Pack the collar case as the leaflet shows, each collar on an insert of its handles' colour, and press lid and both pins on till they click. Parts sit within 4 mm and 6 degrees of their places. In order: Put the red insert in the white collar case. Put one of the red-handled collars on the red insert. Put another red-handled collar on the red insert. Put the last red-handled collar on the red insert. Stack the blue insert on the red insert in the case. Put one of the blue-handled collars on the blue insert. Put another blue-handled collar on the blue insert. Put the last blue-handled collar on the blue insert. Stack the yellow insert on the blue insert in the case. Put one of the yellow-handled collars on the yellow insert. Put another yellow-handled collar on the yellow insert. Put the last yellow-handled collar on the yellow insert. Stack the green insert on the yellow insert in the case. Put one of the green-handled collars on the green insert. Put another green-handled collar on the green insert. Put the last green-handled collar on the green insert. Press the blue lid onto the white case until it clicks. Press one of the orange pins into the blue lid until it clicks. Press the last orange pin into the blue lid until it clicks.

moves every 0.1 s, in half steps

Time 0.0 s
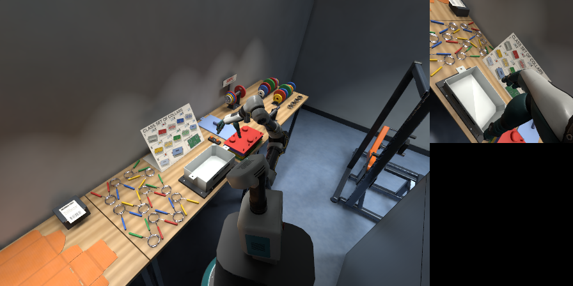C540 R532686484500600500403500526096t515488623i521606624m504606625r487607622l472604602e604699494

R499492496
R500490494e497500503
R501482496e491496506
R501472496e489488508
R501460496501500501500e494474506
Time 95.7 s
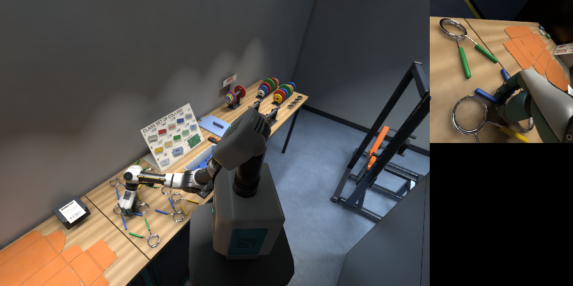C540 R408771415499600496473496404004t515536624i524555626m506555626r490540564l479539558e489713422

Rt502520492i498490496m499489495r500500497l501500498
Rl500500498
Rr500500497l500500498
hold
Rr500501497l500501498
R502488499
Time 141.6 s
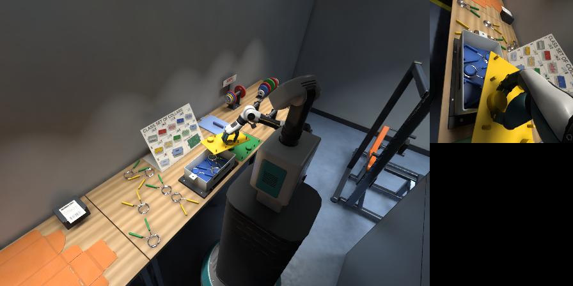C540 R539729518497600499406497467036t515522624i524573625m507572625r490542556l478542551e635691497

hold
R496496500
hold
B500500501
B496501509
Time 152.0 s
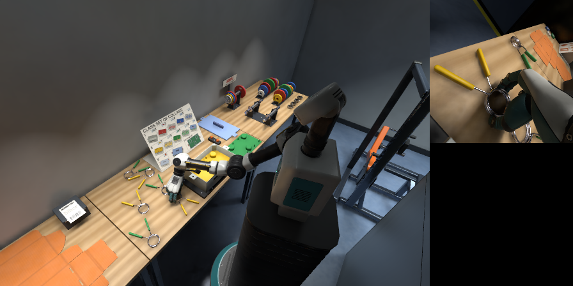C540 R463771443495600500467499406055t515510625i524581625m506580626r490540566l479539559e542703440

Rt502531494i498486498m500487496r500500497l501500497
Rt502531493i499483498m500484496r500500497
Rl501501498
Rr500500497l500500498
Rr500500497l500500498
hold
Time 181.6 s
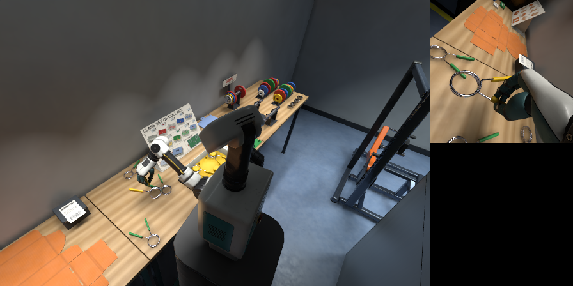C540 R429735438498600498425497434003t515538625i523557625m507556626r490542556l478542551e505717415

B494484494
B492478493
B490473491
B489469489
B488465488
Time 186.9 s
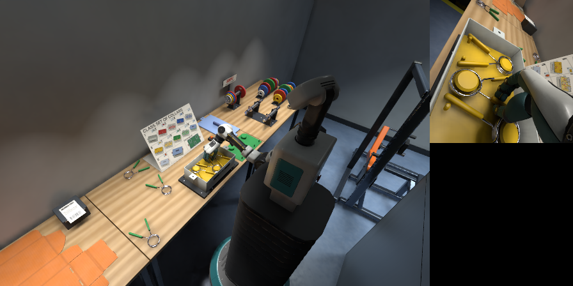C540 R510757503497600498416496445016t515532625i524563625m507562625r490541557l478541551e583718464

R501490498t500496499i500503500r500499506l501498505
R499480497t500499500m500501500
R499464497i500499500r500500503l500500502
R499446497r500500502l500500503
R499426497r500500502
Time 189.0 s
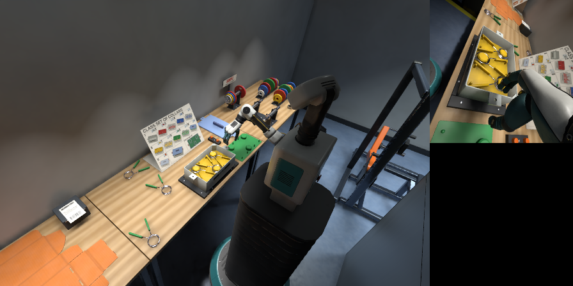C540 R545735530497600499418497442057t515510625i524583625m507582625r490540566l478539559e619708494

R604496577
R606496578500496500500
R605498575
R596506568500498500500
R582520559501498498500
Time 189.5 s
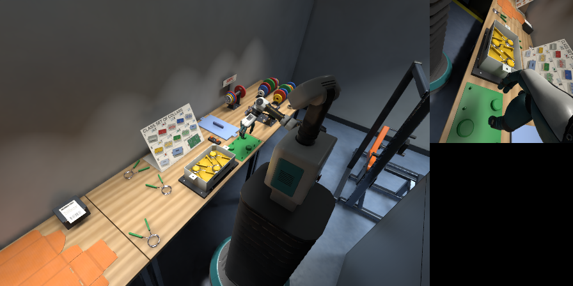C540 R569735548497600498420497440057t515510625i524583625m507582625r490540566l478539559e638692505

R553548538
R523576516
R505598503
R500600500
R499580497500498500500
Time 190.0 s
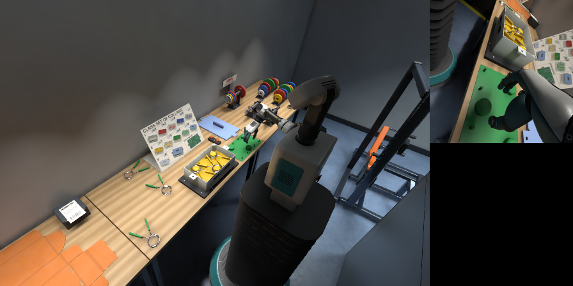C540 R579756555497600498420497439057t515510625i524583625m507582625r490540566l478539559e631697503

R500556496
R499526497
hold
R499496497
hold
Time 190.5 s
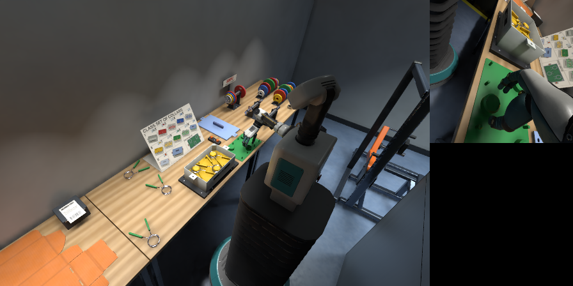C540 R578764555497600498421496439057t515510625i524583625m507582625r490540566l478539559e626699502

hold
R499502497
R502510496500502500500
R500520496
R501526494
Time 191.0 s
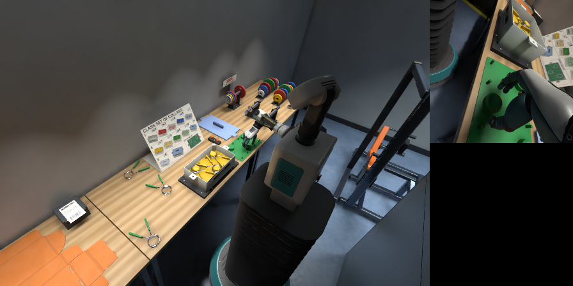C540 R579766555497600498421497439057t515510625i524583625m507582625r490540566l478539559e625700502

R500524496
R500516496
R499506497
hold
hold
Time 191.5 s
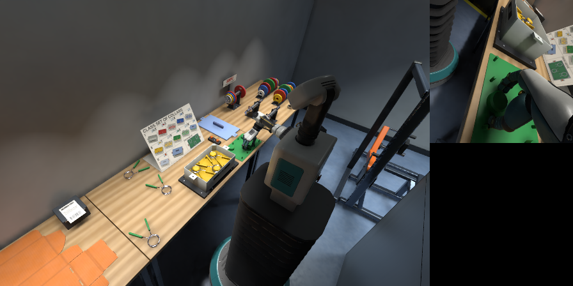C540 R579771555497600498420497439057t515510625i524583625m507582625r490540566l478539559e622701502

Rt500506500i500494500m500494500
Rt500512500i500488500m500488500
Rt500512500i500488500m500488500
Rt500511500i500488500m500489500
Rt500504500i500499500m499499500
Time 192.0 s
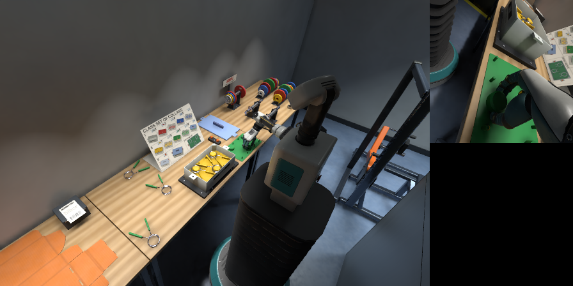C540 R578770555497600498421497439039t515519625i524573626m507572626r490540566l478539559e622701501

Rt501514497i499493498m499494497r500500499l501500499
Rt502529491i498487496m499488495r500500497l501500497
Rt504539485i498480494m499482492
Rt504537486r500500497
Rt504538486i498477494m500480493r500500497l501501498
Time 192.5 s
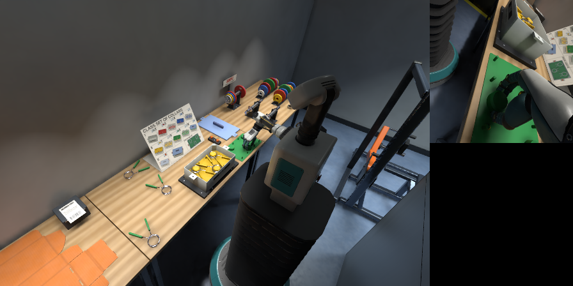C540 R579771555497600498420497439035t515521624i524573625m506571625r490540563l479539557e622701502

Rm500480493l501501498
Rr500500497l500501498
hold
Rr500501497l500500498
R502494496
R500486496r500501498l500501498
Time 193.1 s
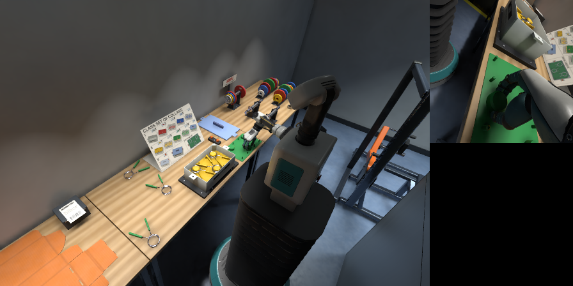C540 R579770555497600498420497440035t515521624i525572626m506570625r490541558l479540553e622701501

R499464497
R501436498
R501410498r499501499l500501499
R500396496
R500390496
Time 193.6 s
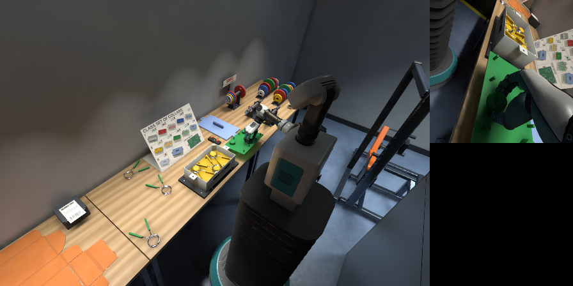C540 R579752555498600498420497439035t515521624i525572626m506570626r490542557l478542551e632697503

R500388496t505539485r500501499
R492396494
R482408487
R471430478
R463460472
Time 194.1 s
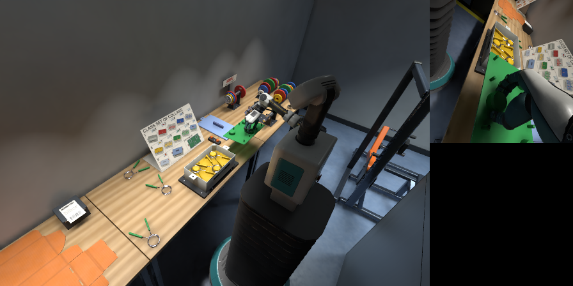C540 R575730552498600498420497439035t515521624i525572626m506570626r490542556l478542551e640687507

R467484477
R482494487
hold
hold
hold
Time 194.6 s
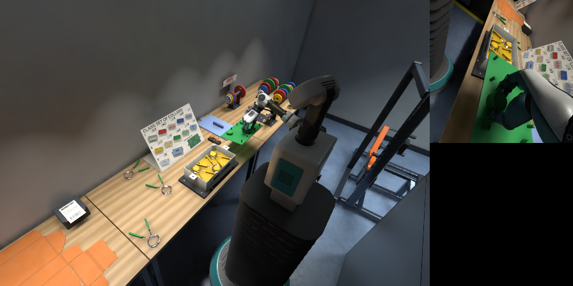C540 R571729550497600498420497439035t515521624i525572626m506570626r490542556l478542551e639689506

B500506500
B500516501
B500527501
B501537501
R494492490 B501547502
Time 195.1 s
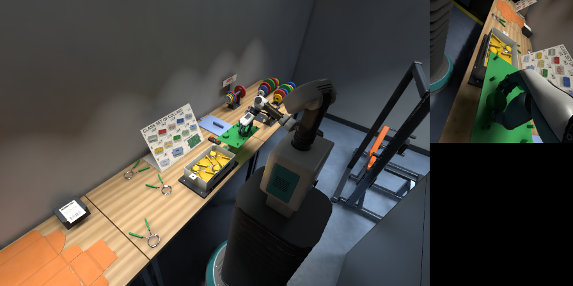C540 R564729542497600498421496439035t515521624i525572626m506570626r490542556l478542551e632689498

B501554502
B500560502
B500564503
B501565503
Ri496477493r500501500 B501565502
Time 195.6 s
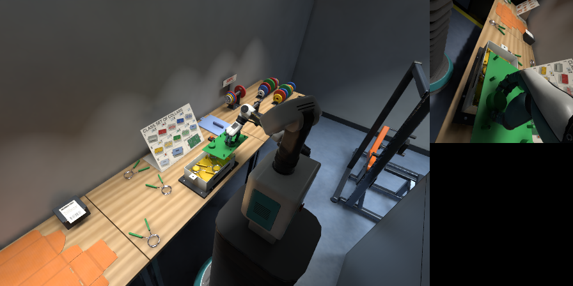C540 R542729515497600498421497438035t515521624i525572626m506570626r490542556l478542551e610689473

B501563502
B501561503
B500553502
B500546502
B500536502
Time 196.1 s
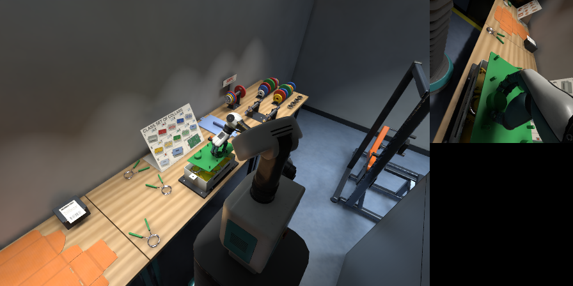C540 R520729489498600498422497438035t515521624i524572626m506570626r490543556l478542551e590689449

B500526501
B500515500
hold
hold
hold
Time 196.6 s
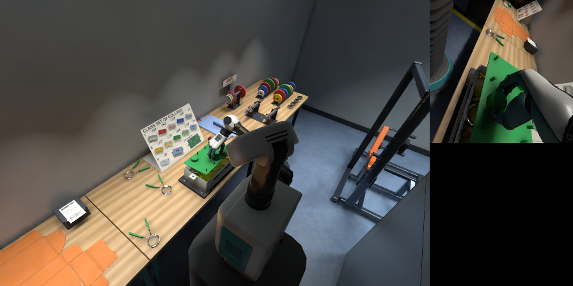C540 R517730485497600498422497438035t515521624i524572626m506570626r490543556l478542551e585689443

R498494495
hold
hold
hold
hold
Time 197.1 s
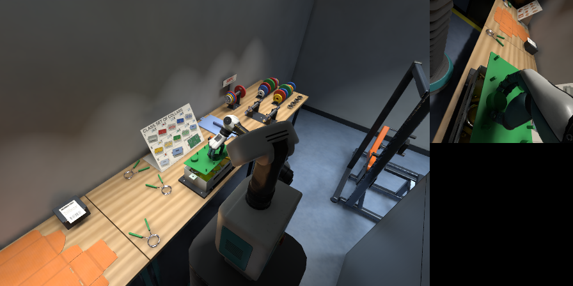C540 R517729485497600498422497438035t516521624i524572626m506570626r490543556l478542551e586689443

hold
hold
R503504499
R504516500499500502500
R507530504498502504500
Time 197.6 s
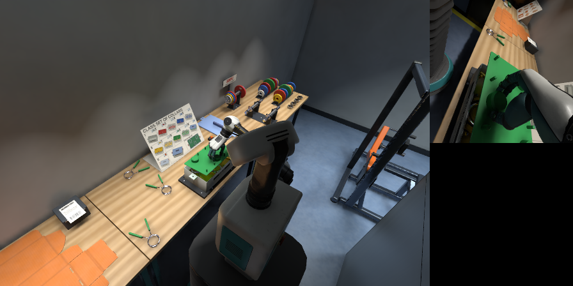C540 R518732486497600497422496438035t516521624i524572626m506570626r490543556l478542551e585690443

R508536506498502504500
R506532506t503538485
R502524501499500502500
R500514500
R499508502
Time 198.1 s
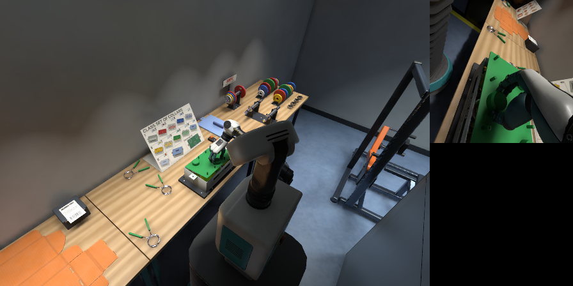C540 R519740487495600495421493439035t515521624i524572626m506570626r490543556l478542551e583693441

R499506502
R499510502
R500516500
R499520497
R500520496503500499500
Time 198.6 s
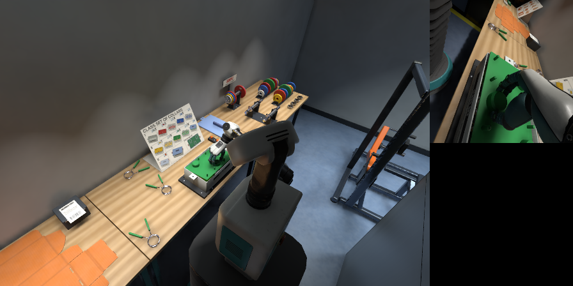C540 R519745488495600496421494439035t515521624i524572626m506570626r490543556l478542551e580695441

R500518496
R500518496504500497500
R502518496
R501514494503500499500
R500508496
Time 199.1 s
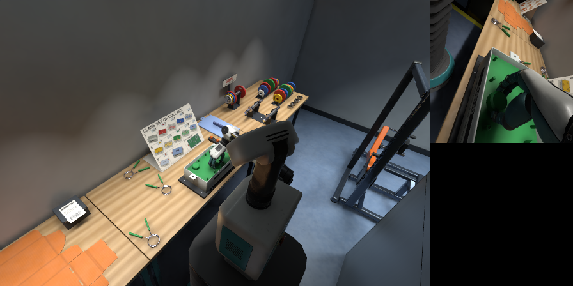C540 R519750487497600498421496439035t515521624i524572626m506570626r490543556l478542551e579697439

hold
hold
hold
R502498496t502522495i498487497m500489496
Rt500502500i500499500m500499500
Rt500498500i500502500m500502500
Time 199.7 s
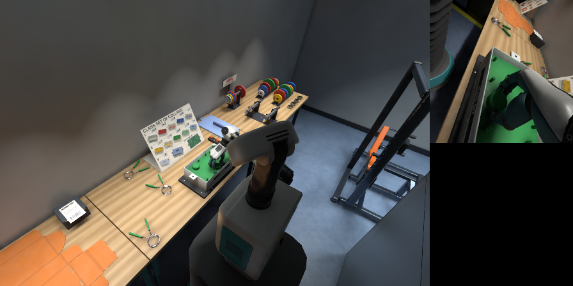C540 R519751487497600498421496438038t515519624i524573626m506571626r490543556l478542551e579697439

Rt500497500i500504500m500504500
Rt500492500i500509500m500509500r500499502l500499501
R499496497t500492500i500509500m500510500r500497503l501498503
Rt501493500i500504500m500507500r500497505l501497504
Rt500498500m500502500r500499506l501499505
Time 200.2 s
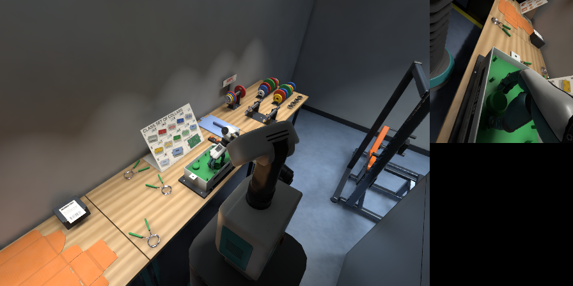C540 R519751487497600498421496438056t515510624i524582626m506581626r490540559l479540554e579697439

R499492497t500502500l500499504
R499486497501500498500r500500504
R501468498l500500502
R502444496r500500502
R502432496l500500502
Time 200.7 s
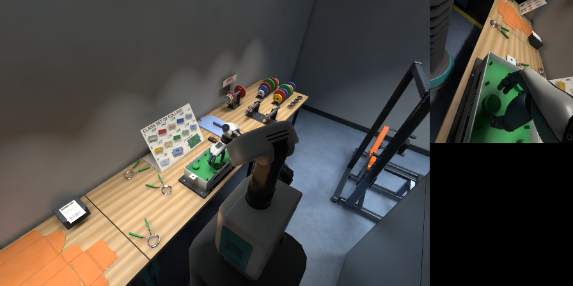C540 R519743487498600498421497438054t515512624i524581626m506581626r490540565l478539559e582695440

R500436496
R499450497
hold
R499490497
hold
hold
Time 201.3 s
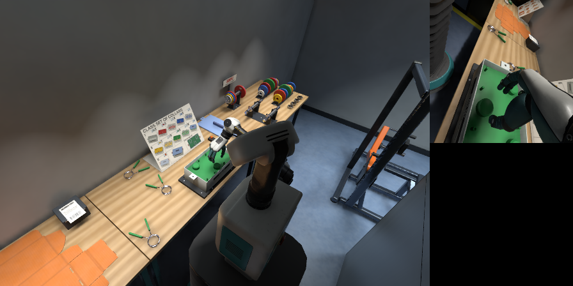C540 R519735487498600498421497438054t515512624i524581626m506581626r490540566l478539560e585691442

R479498489500502500500t500495500i500505500m500505500
R455498478500506500500t500494500i500507500m500507500
R422498463500510500500
R397496452502514501500t500497500
R384496445503516499500
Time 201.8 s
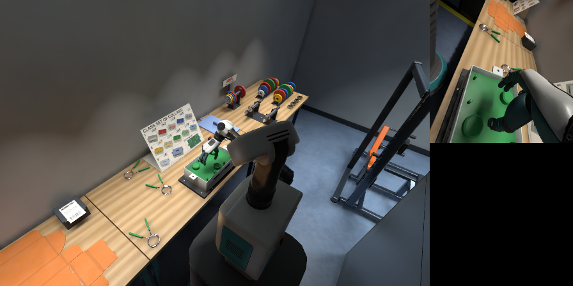C540 R505736481497600498417497444066t515507624i524588626m506588626r490540566l478539560e576698439

R381496446501516498500
R384496445501516498500
R384496445502516501500
R384496445502516501500
R386496446501516498500
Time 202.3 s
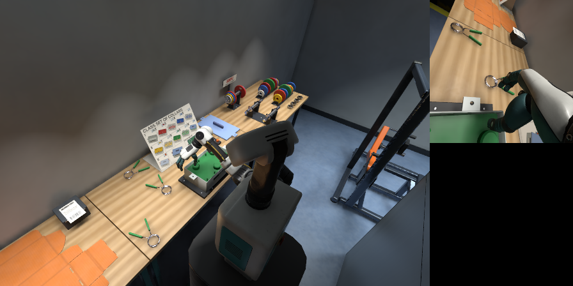C540 R475735468498600499410498456067t515506624i524588626m506588626r490540566l478539560e548710426

R385496443501516498500
R389498445503514499500
R403512453503512499500
R425532462502510501500
R458560477502506501500
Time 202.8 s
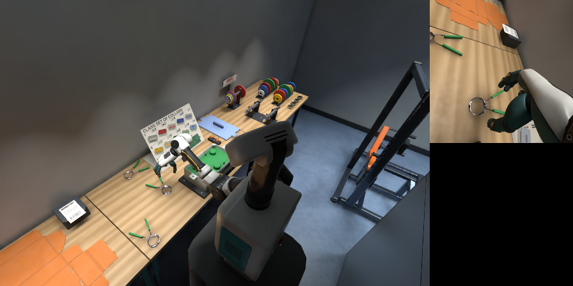C540 R450738456500600499406499466067t515506624i524588626m506588626r490540566l478539560e523710411

R485582490
R499598497
R503596499
R501578498
R502552496
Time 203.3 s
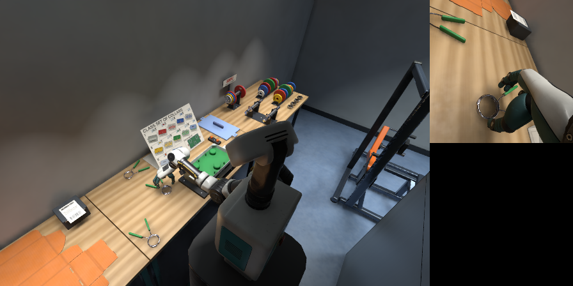C540 R447762454500600499405499468067t515506624i524588626m506588626r490540566l478539560e523711408

R500526496
hold
hold
hold
R501502498500502500500
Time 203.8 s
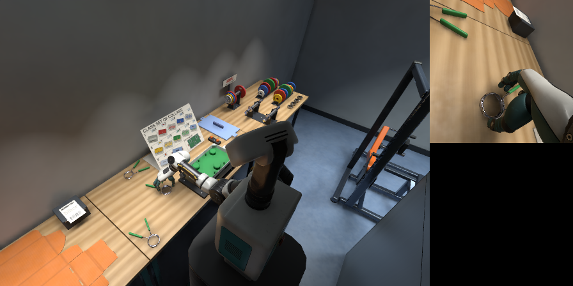C540 R446765454499600500405499468067t515506624i524588626m506588626r490540566l478539560e524711408

R504508497
R504518497500502500500
R502522496500502500500
R502520496
R499514497
